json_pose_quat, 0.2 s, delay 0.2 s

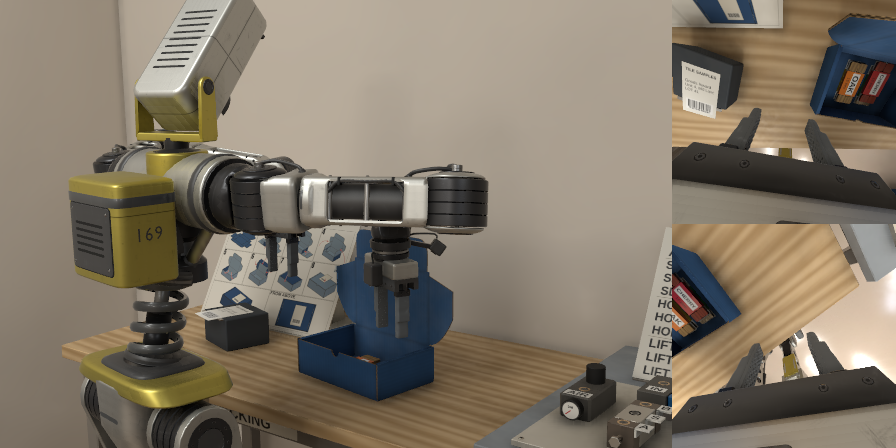R 307 -233 182, 0 0 -100, -29 -96 0, 62. L 401 193 203, 0 0 -100, -4 -100 0, 62. Base. Camera -742 -1298 617, 65 74 -17, 75 -66 -2
{"right": {"position": [0.307, -0.233, 0.182], "rotation": [0.000, -0.989, 0.148, -0.001], "gripper": 0.062}, "left": {"position": [0.401, 0.193, 0.203], "rotation": [0.002, 1.000, -0.021, 0.000], "gripper": 0.062}, "base": [0.000, 0.000, 0.000]}

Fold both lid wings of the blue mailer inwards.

{"right": {"position": [0.328, -0.229, 0.185], "rotation": [0.021, -0.998, 0.063, -0.021]}, "left": {"position": [0.415, 0.191, 0.201], "rotation": [0.032, 0.994, -0.097, 0.029]}, "base": [0.000, 0.000, -0.001]}
